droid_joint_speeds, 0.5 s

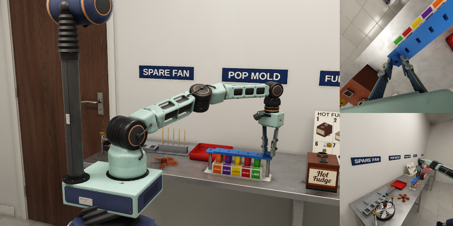R joints 23 75 -68 34 -117 -91 154, 568 -434 133, 0 0 -100, 47 88 0, 27. Torso joints 336. Base. Camera -976 -534 615, 92 34 -20, 35 -94 0

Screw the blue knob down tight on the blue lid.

[0.00, 0.00, 0.00, 0.00, 0.00, 0.00, -0.01, 0.72, 0.000, 0.000, 0.000, 0.000]
